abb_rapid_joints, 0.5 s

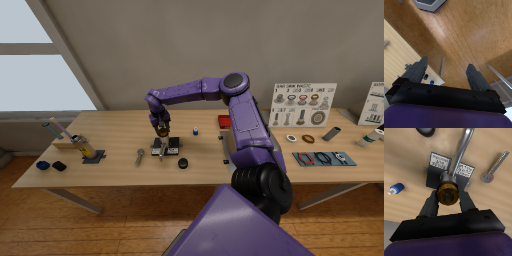R joints 119 46 47 87 88 84 -157, 561 -302 142, 0 0 -100, 29 96 0, 48. L joints 164 -13 -28 90 49 -98 2, 476 343 400, 0 0 -100, 0 100 0, 94. Torso joints 707. Base. Head -46 45. Camera 106 -59 665, 48 -51 -71, -73 -69 0
T_ROB_R: MoveAbsJ [118.9,45.5,46.8,87.0,87.8,84.0,-157.3], vmax, fine, tool0;
T_ROB_R: g_MoveTo 47.9;
T_ROB_L: MoveAbsJ [163.6,-13.1,-28.5,90.1,49.1,-97.9,1.9], vmax, fine, tool0;
T_ROB_L: g_MoveTo 94.0;
Set_torso [707.4];
Set_base [0.0,0.0,0.0];
Set_head [-46.5,45.5];

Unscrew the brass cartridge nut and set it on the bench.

T_ROB_R: MoveAbsJ [120.2,45.5,46.8,87.0,88.0,85.4,-159.4], vmax, fine, tool0;
T_ROB_R: g_MoveTo 38.0;
T_ROB_L: MoveAbsJ [163.7,-13.1,-28.5,90.1,49.1,-97.9,1.9], vmax, fine, tool0;
